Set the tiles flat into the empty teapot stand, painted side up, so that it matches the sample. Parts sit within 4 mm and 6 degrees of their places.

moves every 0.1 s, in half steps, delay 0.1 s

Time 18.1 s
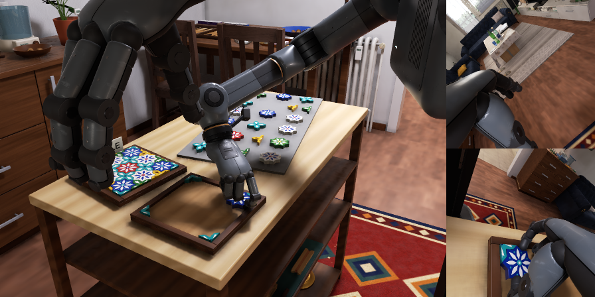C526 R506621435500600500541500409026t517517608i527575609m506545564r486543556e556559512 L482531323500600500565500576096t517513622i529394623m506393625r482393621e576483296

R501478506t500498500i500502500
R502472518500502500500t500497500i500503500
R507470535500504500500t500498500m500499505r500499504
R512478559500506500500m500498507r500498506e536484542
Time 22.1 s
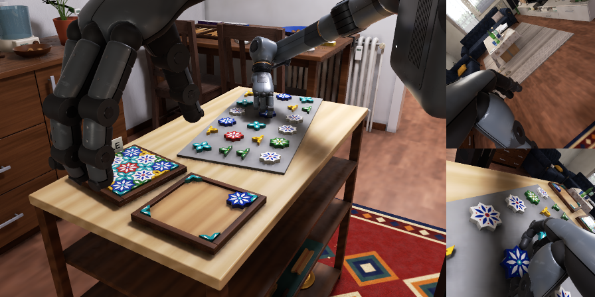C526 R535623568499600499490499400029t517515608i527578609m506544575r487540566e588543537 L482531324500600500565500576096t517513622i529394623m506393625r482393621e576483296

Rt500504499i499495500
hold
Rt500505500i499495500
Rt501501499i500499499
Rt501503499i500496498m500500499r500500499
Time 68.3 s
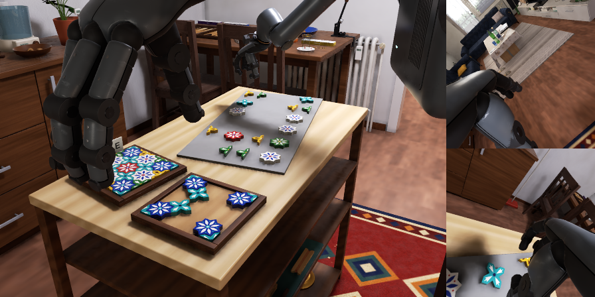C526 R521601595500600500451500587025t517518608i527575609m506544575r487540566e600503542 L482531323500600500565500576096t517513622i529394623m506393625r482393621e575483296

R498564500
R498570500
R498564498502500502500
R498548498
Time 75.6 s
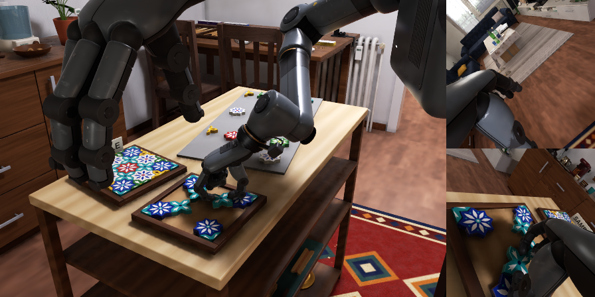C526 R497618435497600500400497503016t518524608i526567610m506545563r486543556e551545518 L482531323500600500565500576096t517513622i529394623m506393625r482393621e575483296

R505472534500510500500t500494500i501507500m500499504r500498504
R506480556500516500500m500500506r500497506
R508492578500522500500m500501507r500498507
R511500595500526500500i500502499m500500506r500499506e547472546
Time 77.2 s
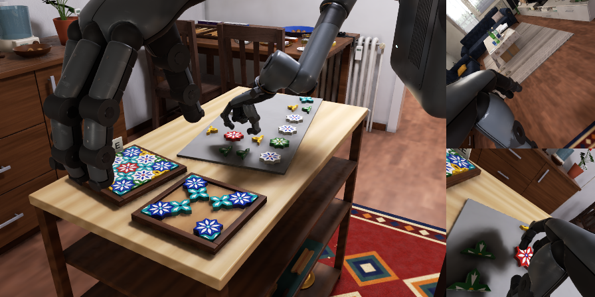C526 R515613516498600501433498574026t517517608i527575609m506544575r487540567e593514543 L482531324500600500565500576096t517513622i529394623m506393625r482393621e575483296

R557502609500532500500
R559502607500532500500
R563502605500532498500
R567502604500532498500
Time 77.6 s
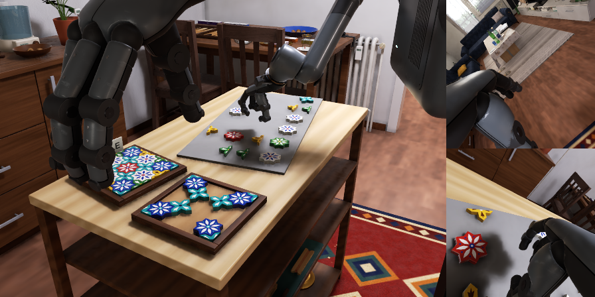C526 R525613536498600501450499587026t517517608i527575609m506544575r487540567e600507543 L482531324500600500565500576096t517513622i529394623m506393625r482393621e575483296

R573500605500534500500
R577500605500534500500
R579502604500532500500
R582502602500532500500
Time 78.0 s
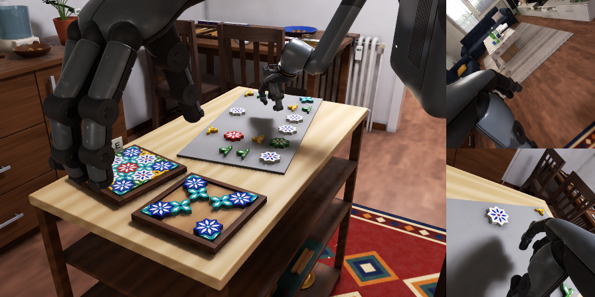C526 R543613562499600500476500597026t517517608i527575609m506544575r487540567e609497540 L482531323500600500565500576096t517513622i529394623m506393625r482393621e575483296

R584502602500532500500
R586502601500532500500
R588506599500532500500
R581514590502528500500
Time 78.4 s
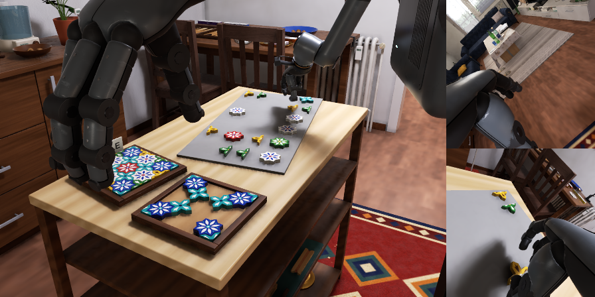C526 R561614583499600500499500600026t517517608i527575609m506544575r487540567e611494539 L482531323500600500565500576096t517513622i529394623m506393625r482393621e575483296

R568524573502524498500
R550528556500518498500
R536524540500512500500
R521518523502508500500
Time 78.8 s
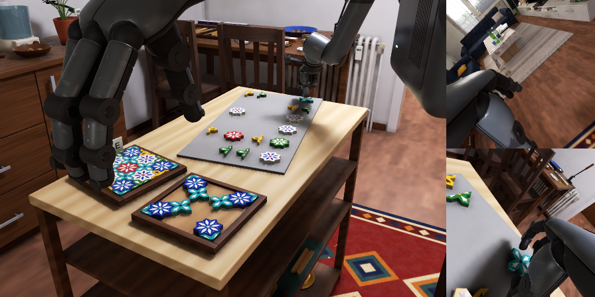C526 R574618598499600499516501599026t517517608i527575609m506544575r487540567e610498540 L482531324500600500565500576096t517513622i529394623m506393625r482393621e575483296

R512512511
R504506503
R502504502
hold
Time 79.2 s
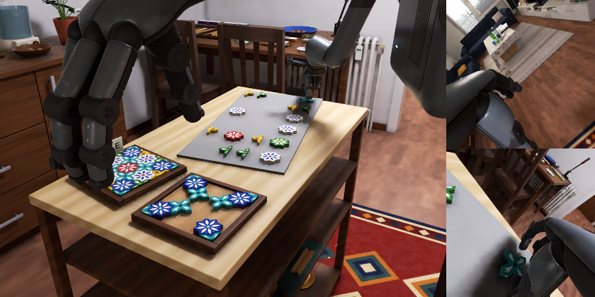C526 R576620601499600500518500598026t517517608i527575609m506544575r487540567e610499540 L482531323500600500565500576096t517513622i529394623m506393625r482393621e575483296

hold
R500502500500502500500
hold
R500508500t500506499i500495500
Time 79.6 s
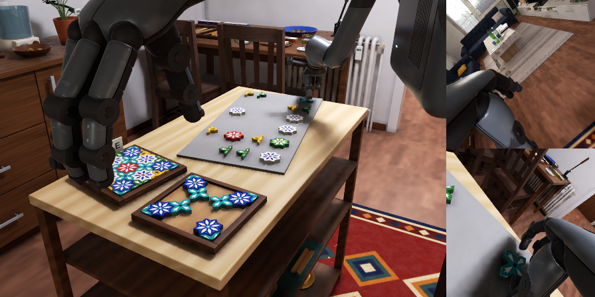C526 R576620601499600500519500598026t517517608i527575609m506544575r487540567e610500540 L482531324500600500565500576096t517513622i529394623m506393625r482393621e575483296

R500522500
R500524500i500495500
Rt500502500i500495500
R500504500i500495500
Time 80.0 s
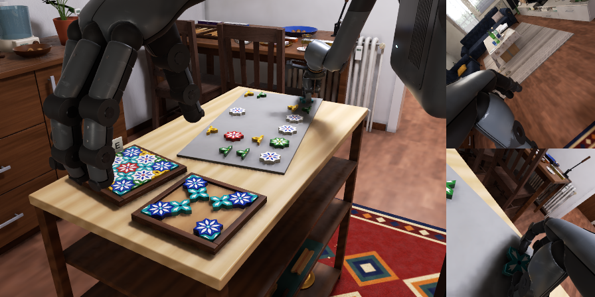C526 R576624601499600500519500598017t517523607i526569609m506544575r487540567e609502541 L482531324500600500565500576096t517513622i529394623m506393625r482393621e575483296

Rt500501500i500495500
Rt500503500i500500501
Rt500501499i500499499
R500498500t500503499i500496498m500500498r500500498
R498486498500498500500t501504498i500494497m500500497r500500497
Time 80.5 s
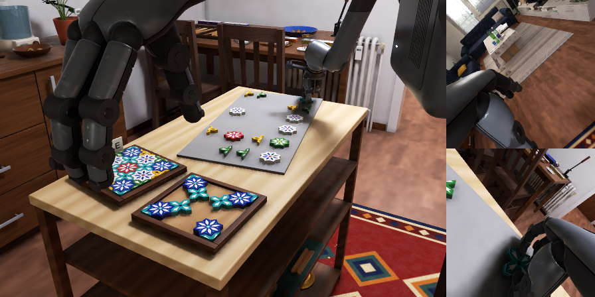C526 R576623601499600500519500598015t517524608i526567609m506544575r487540567e609502541 L482531323500600500565500576096t517513622i529394623m506393625r482393621e575483296

R491474491500496500500m500500497r500500497
R481468478500494500500t501506498i499492497m500500497r500500497
R464468460500488500500m500500497r500500497
R448470442500482500500m500500497r500500497
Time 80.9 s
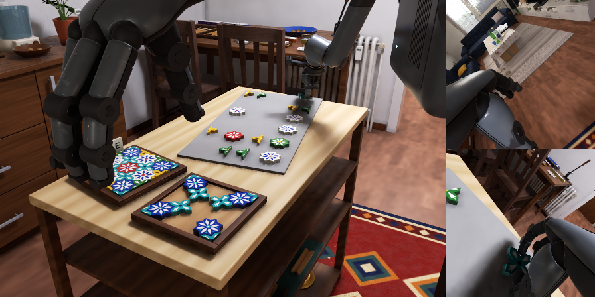C526 R574618598499600500516500599015t517524608i526567609m506544571r487540563e610498540 L482531324500600500565500576096t517513622i529394623m506393625r482393621e575483296

R431480425500478500500
R419490408498474500500m500500497r500500497
R414498401498470500500
R414502399500470500500m500500497r500501498
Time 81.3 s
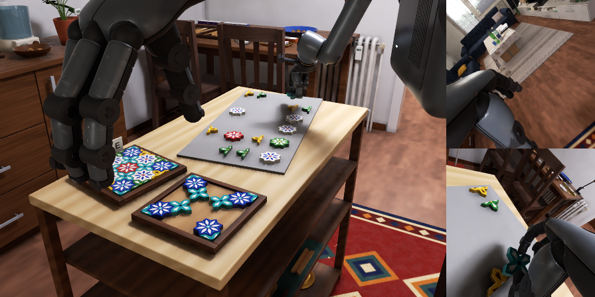C526 R558613580499600500498500600015t517524608i526567609m506544567r487540559e611494539 L482531324500600500565500576096t517513622i529394623m506393625r482393621e575483296

R413504397500470500500
R415504396498470500500
R420504398498470500500m500501498r500501499
R421504396500468500500e471528510
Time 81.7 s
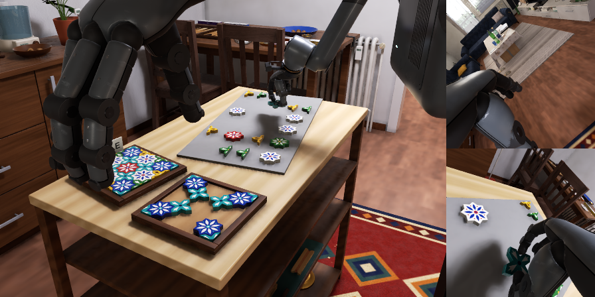C526 R540613558499600500475500597015t517524608i526567609m506544565r487541558e606501541 L482531324500600500565500576096t517513622i529394623m506393625r482393621e575483296

R426504397500470500500
R428502397500470500500
R433504394498470500500
R435504394498468502500
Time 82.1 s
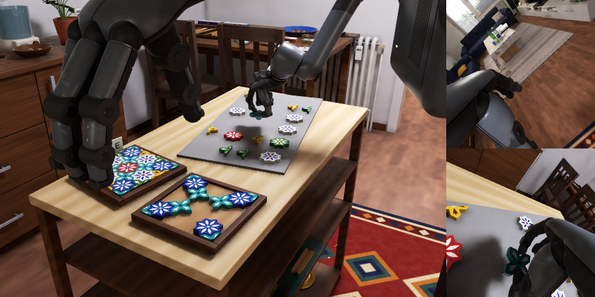C526 R524613535500600500454500589015t517524608i526567609m506545563r487542557e598509543 L482531324500600500565500576096t517513622i529394623m506393625r482393621e575483296

R441504393500468502500
R445502392500470500500e443542496
R447502390500470500500
R449502392498470500500
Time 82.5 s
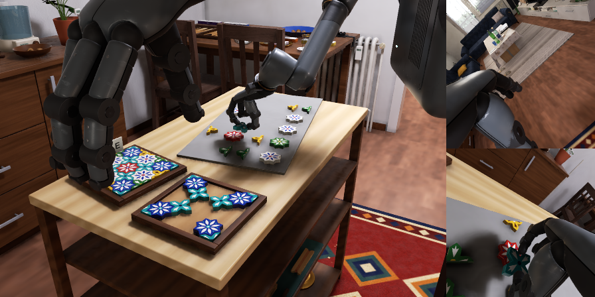C526 R511613512499600500435499576015t517524608i526567609m506545563r487542557e586520542 L482531324500600500565500576096t517513622i529394623m506393625r482393621e575483296

R455504389498470500500
R459504391500470500500e437538478
R463502388500470502500
R467502389500470500500
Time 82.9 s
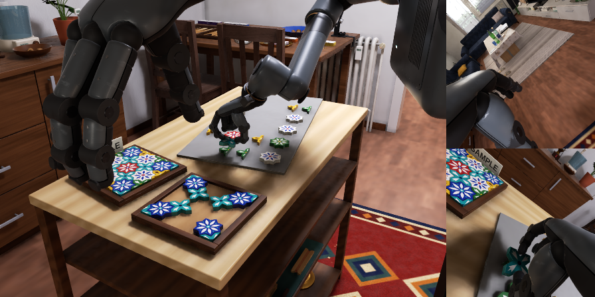C526 R503613491499600500421500561015t517524608i526567609m506545563r487542557e576527539 L482531324500600500565500576096t517513622i529394623m506393625r482393621e575483296

R469502389500470500500e439532466
R471500387498470500500e436526460
R475502386498470500500e438524456
R479502386498468500500e441524451
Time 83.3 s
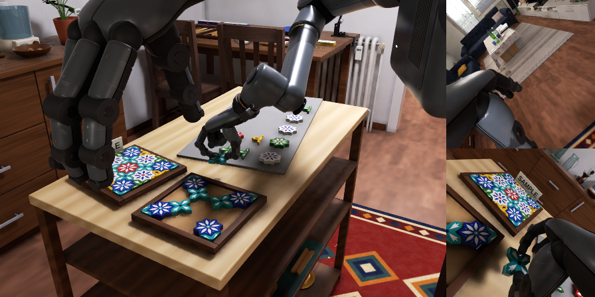C526 R496613467499600500409500542015t517524608i526567609m506545563r487542557e563535531 L482531323500600500565500576096t517513622i529394623m506393625r482393621e575483296

R479502386500468502500e442522447
R480502386500470502500e444522441
R483504391498472500500e448516442
R487506405498474500500e457510447
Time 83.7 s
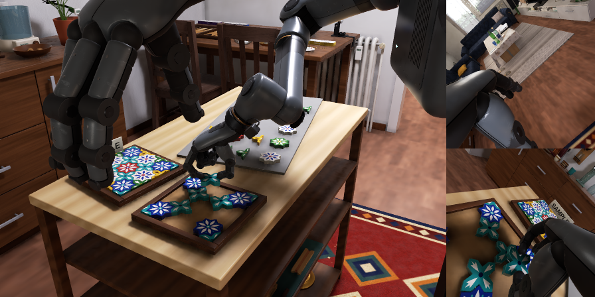C526 R491613443499600500402499521015t517524608i526567609m506545563r487542557e550541519 L482531324500600500565500576096t517513622i529394623m506393625r482393621e575483296

R490510425498480500500
R493516446500486500500
R495518466500490500500
R497514480498494502500
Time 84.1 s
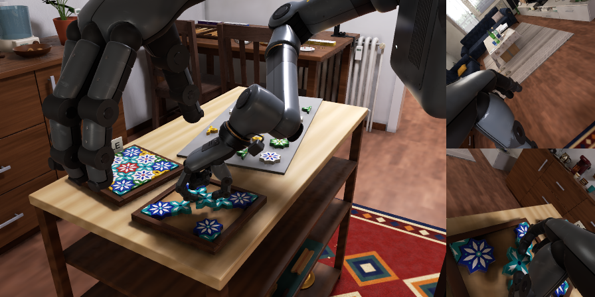C526 R489616425500600500400500504015t517524608i526567609m506545563r487542557e542545507 L482531323500600500565500576096t517513622i529394623m506393625r482393621e575483296

R499510492
hold
hold
hold
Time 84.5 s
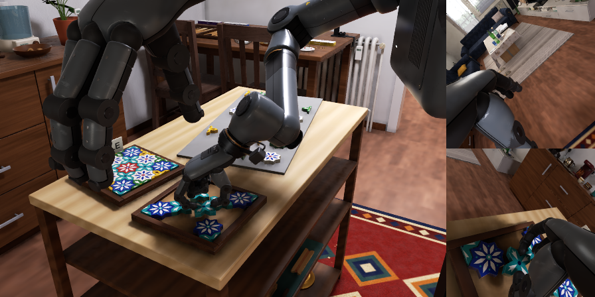C526 R489617423499600499400499503015t517524608i526567609m506545563r487542557e542546507 L482531323500600500565500576096t517513622i529394623m506393625r482393621e575483296

R500506500502500500500
R500510500504502499500t502506497r500501499
R500510500504502499500
R500508500
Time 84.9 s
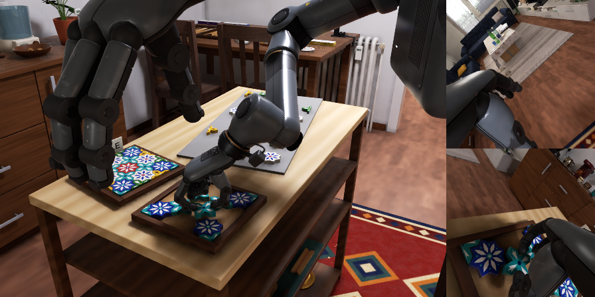C526 R488618423499600501400499503015t517524608i526567609m506545563r486543556e542546506 L482531323500600500565500576096t517513622i529394623m506393625r482393621e575483296

R500508500
R500510498
R501512496
R501514494
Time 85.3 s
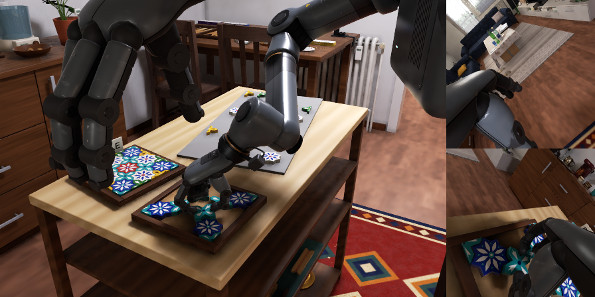C526 R488620423499600501400499503015t517524608i526567609m506545563r486543556e542547505 L482531324500600500565500576096t517513622i529394623m506393625r482393621e575483296

R501512494
hold
hold
hold
Rt502503499i500496499
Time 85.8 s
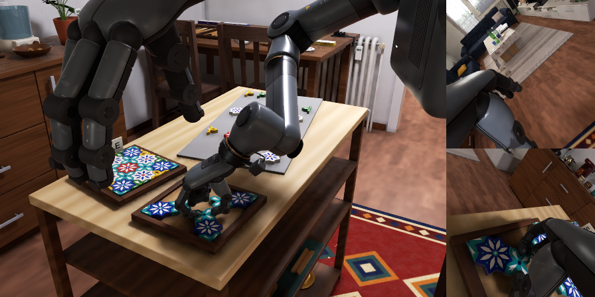C526 R489621422499600501400499504015t517524608i526567609m506545563r486543556e542548504 L482531324500600500565500576096t517513622i529394623m506393625r482393621e575483296

R500498500t499500500i500499500
R500488500t500499500i500501500
R503478504t500498500i500502500e493478511
R506472517500496500500t500497500i500503500
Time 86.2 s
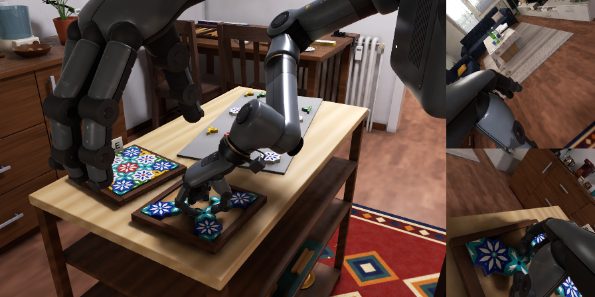C526 R489618422499600501400499503016t516523608i526568610m506545563r486543556e541546505 L482531323500600500565500576096t517513622i529394623m506393625r482393621e575483296

R511472535500492498500t501494500i501507500m500499504r500499504
R518478556500486500500t500489504i501512502m500500506r500497506
R525488577500480500500t500489506i501512506m500501507r500498507
R529498597500474498500t500493505m500500506r500499506e560446589
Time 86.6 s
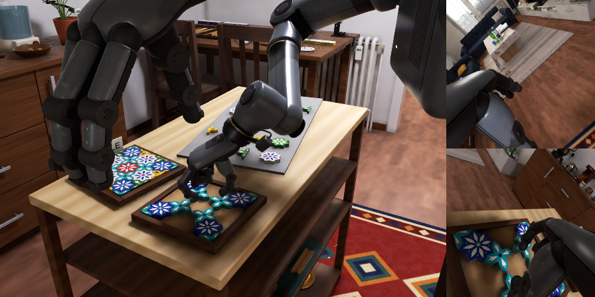C526 R492614431499600501400499495029t517515610i527577611m506544568r487541561e544542513 L482531323500600500565500576096t517513622i529394623m506393625r482393621e575483296

R533502607500472498500m500499505r500500504e570436585
R533502613500472500500r500500503e584432582
R531502613500472500500m500500502
R527504613498470498500
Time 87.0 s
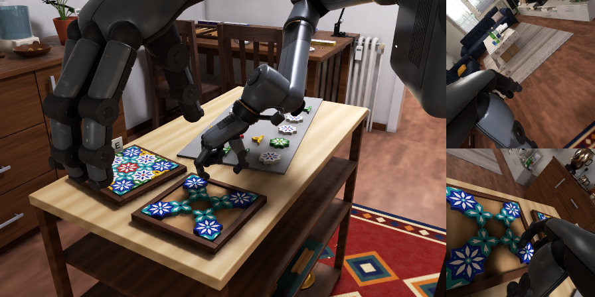C526 R499613457498600501404499472036t517510614i527583616m506544574r487540566e564527534 L482531324500600500565500576096t517513622i529394623m506393625r482393621e575483296

R523502612498470498500
R520502616500470498500
R516504617500472500500
R512502617498472500500
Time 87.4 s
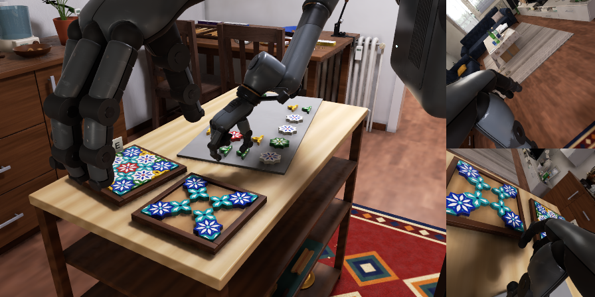C526 R503613481498600501413499451037t517510614i527583616m506544575r487540567e580514541 L482531324500600500565500576096t517513622i529394623m506393625r482393621e575483296

R510502618498470498500
R508502618500470500500
R503504615500472500500e487452492
R504514604500474498500e487488496
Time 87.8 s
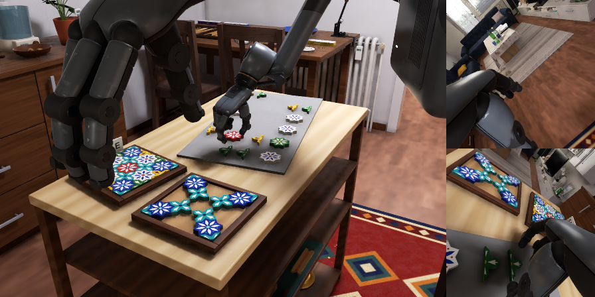C526 R505613503497600500424498435037t517510614i527583616m506544575r487540567e582504541 L482531323500600500565500576096t517513622i529394623m506393625r482393621e575483296

R506526590499478496500e494516501
R505528568500484498500e492522501
R502524548500488500500e494518501
R500516526500492500500
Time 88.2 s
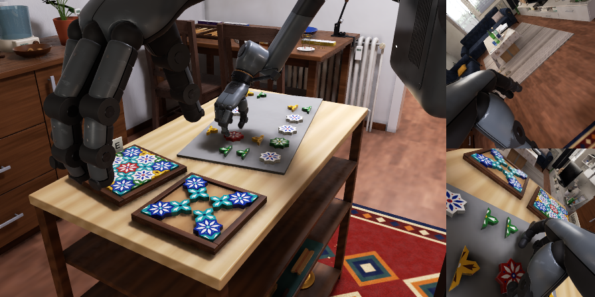C526 R506618522498600499435498424037t517510614i527583616m506544575r487540567e579507541 L482531324500600500565500576096t517513622i529394623m506393625r482393621e575483296

R500514512
R499508504
hold
hold
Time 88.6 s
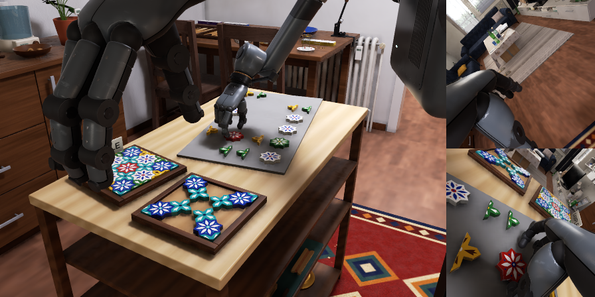C526 R506619524499600499436498423037t517510614i527583616m506544575r487540567e578508541 L482531323500600500565500576096t517513622i529394623m506393625r482393621e575483296

R502518498t500502496i500498496
R502530498502500498500t501505494i500495493
R500524498
R500510500t500505497i500495497
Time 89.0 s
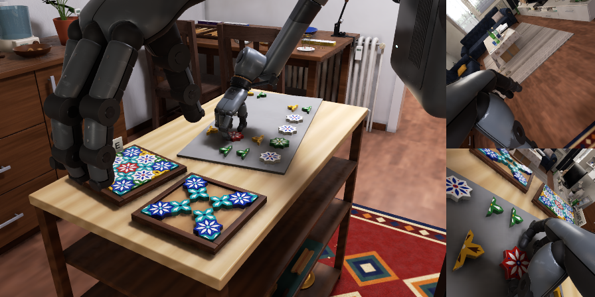C526 R506623523500600499436499423030t518514609i527578609m506544575r487540567e577511540 L482531324500600500565500576096t517513622i529394623m506393625r482393621e575483296

Rt500504499i500495500
Rt500505499i500495500
R500502500t500501500i500499500
R500500500t500503499i500498499m500500499r500500499
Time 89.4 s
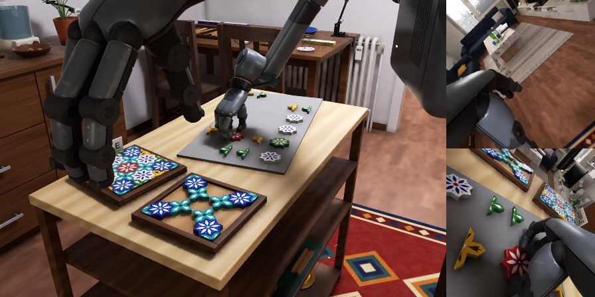C526 R506623523500600500436499423026t517517608i527575609m506544575r487540567e577511540 L482531323500600500565500576096t517513622i529394623m506393625r482393621e575483296

R498492498t501505499i500495498m500500497r500500497
R494480497t501506499i500494498
R482472486500502500500m500500497r500500497
R466468474498504500500t500507499i499493498m500500497r500500497
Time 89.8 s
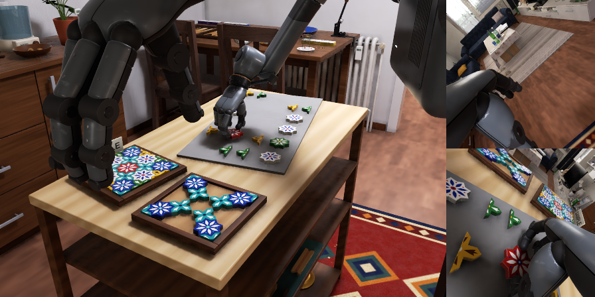C526 R504619522500600500435499424026t517517608i527575609m506544571r487540563e577508540 L482531324500600500565500576096t517513622i529394623m506393625r482393621e575483296

R444470457500506500500m500500497r500500497e479488493
R424470444500510500500m500500497r500500497
R408464430500512500500
R402462418500514500500t502507498m500500497r500501497
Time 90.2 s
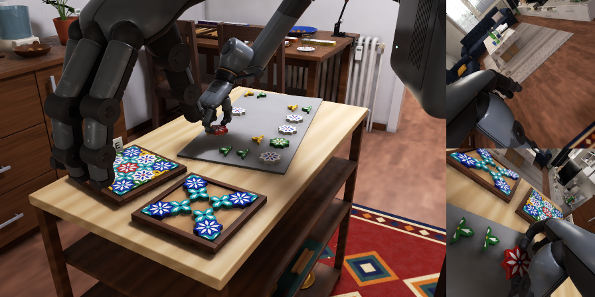C526 R489612510500600499431499428026t516517608i527575609m506544568r487540560e569506537 L482531324500600500565500576096t517513622i529394623m506393625r482393621e575483296

R409476411500516500500
R423492407500516500500m500500497r500501498
R438500403500514502500
R455502403500514502500
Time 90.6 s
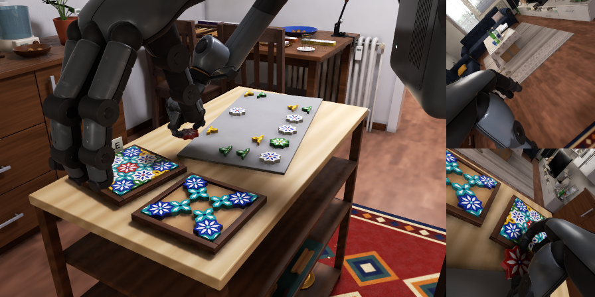C526 R472608491500600499423499436026t517517608i527575609m506544564r487542557e554505529 L482531323500600500565500576096t517513622i529394623m506393625r482393621e575483296

R474502401500516502500m500501499r500501499
R492502396500516502500
R510502392500516502500
R525504388500514500500
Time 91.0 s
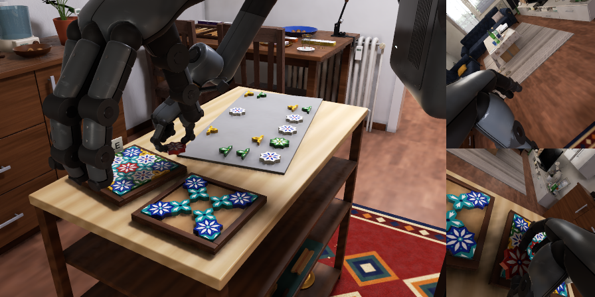C526 R470608468500600499416499446026t517517608i527575609m506545564r486543556e545503521 L482531323500600500565500576096t517513622i529394623m506393625r482393621e575483296

R539512386500514500500
R549524384500514500500
R553528396500514500500
R551530412500512500500
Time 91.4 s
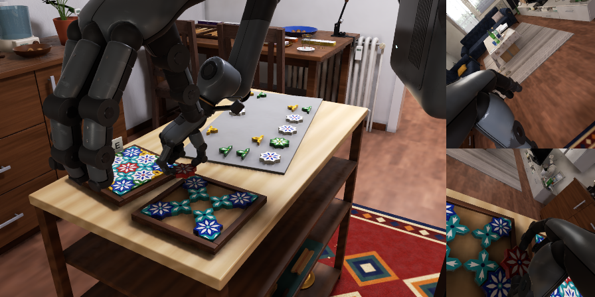C526 R479612444500600499411500455026t517517608i527575609m506545564r486543556e538506514 L482531323500600500565500576096t517513622i529394623m506393625r482393621e575483296

R541526432500508502500
R530524452500504502500
R516518472
R510514487500502500500
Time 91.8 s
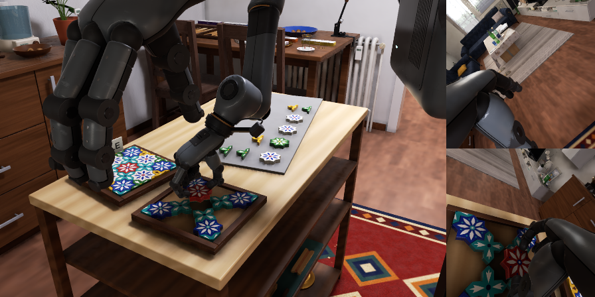C526 R486617433499600499409499459026t517517608i527575609m506545564r486543556e534513509 L482531323500600500565500576096t517513622i529394623m506393625r482393621e575483296

hold
R502504498
hold
hold
R500506500498498500500
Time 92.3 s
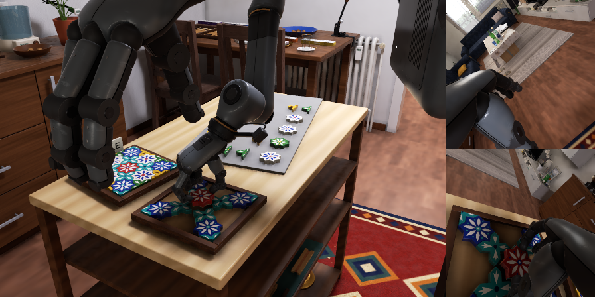C526 R487617432499600499408499460026t517517608i527575609m506545564r486543556e534514509 L482531323500600500565500576096t517513622i529394623m506393625r482393621e575483296

R502510500
R502512500498498498500
R500510498
R500508500
